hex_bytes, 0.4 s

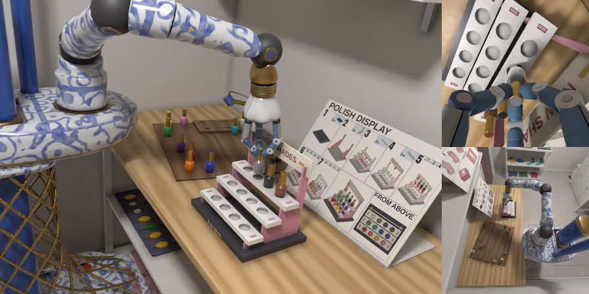R 138 428 917, 9 99 6, 85 -11 51, 11, tips 0 -12 146, 12 7 146, -12 7 146. Base. Camera 626, 4 42 90, 100 -10 0

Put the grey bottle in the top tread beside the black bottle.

7EB7F8851800800800FFF800800800800800800800800800800800800
